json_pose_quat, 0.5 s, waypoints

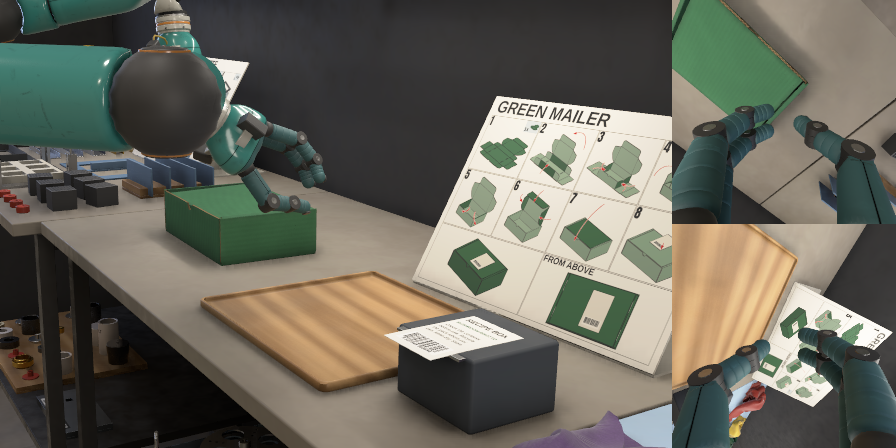R 530 -225 164, 78 -9 -62, 58 48 66, 28, tips 0 -23 146, 12 22 147, -12 22 146. L 570 285 200, 2 -17 -98, -60 79 -15, 19, tips 0 19 145, 12 -18 146, -12 -18 146. Base. Camera -20 -1217 385, 50 83 -23, 86 -51 1
{"right": {"position": [0.530, -0.225, 0.164], "rotation": [0.396, 0.476, 0.763, 0.186], "gripper": 0.028, "thumb": [0.000, -0.023, 0.146], "index": [0.012, 0.022, 0.147], "middle": [-0.012, 0.022, 0.146]}, "left": {"position": [0.570, 0.285, 0.200], "rotation": [0.018, 0.313, -0.946, 0.086], "gripper": 0.019, "thumb": [0.000, 0.019, 0.145], "index": [0.012, -0.018, 0.146], "middle": [-0.012, -0.018, 0.146]}, "base": [0.000, 0.000, 0.000]}

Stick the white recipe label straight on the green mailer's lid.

{"right": {"position": [0.531, -0.224, 0.164], "thumb": [0.000, -0.023, 0.145], "middle": [-0.012, 0.022, 0.147]}, "left": {"position": [0.570, 0.286, 0.199], "rotation": [0.019, 0.313, -0.946, 0.086], "gripper": 0.020, "thumb": [0.000, 0.018, 0.145], "index": [0.012, -0.018, 0.147]}, "base": [-0.010, -0.023, 0.000]}
